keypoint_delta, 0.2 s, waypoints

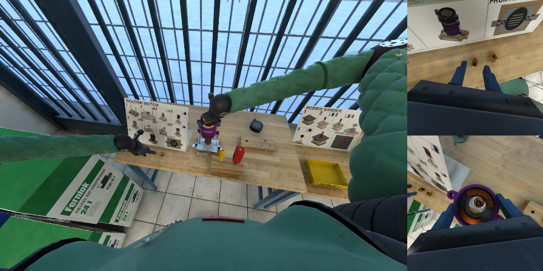R 26 542 505, -22 90 38, 86 0 50, 92. L -336 734 445, 27 90 35, 81 -1 -59, 38. Base. Head -8 52. Camera 798, 0 79 61, 100 0 0

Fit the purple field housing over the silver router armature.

R501513500509500505491500495 L500500500 B500500500
